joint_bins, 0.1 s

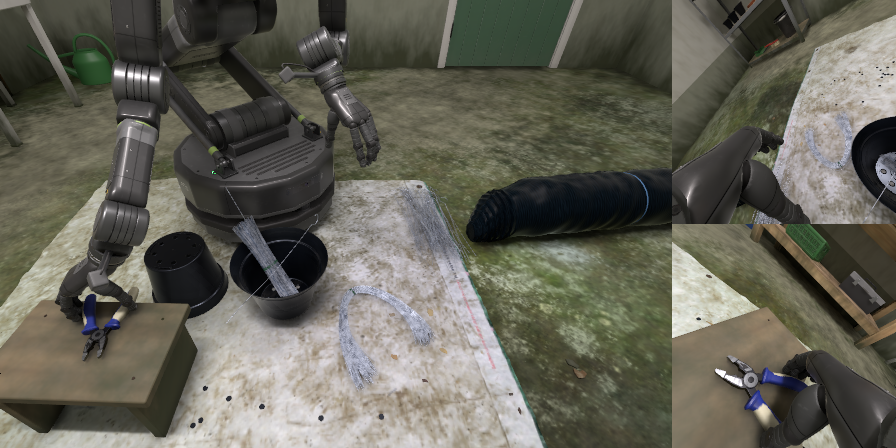R joints 25 14 30 62 -25 -69 101, 313 -572 202, 0 0 -100, -53 -85 1, 87, tips 15 -5 124, 21 97 125, 4 98 125, -13 102 122, -28 100 105. L joints 25 3 -50 110 -28 -81 48, 435 -13 389, 0 0 -100, -100 0 0, 96, tips 15 12 123, 21 -106 124, 4 -106 125, -13 -107 122, -28 -104 102. Torso joints 20. Camera 927 -513 767, -55 52 -65, 69 72 -1

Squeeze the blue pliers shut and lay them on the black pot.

128 128 128 128 128 128 128 226 128 127 128 128 127 128 128 128 128 128 128 128 128 128 128 128 128 128 128 128 128 128 255 128 128 128 128 128 128 128 128 128 128 128 128 128 128 128 128
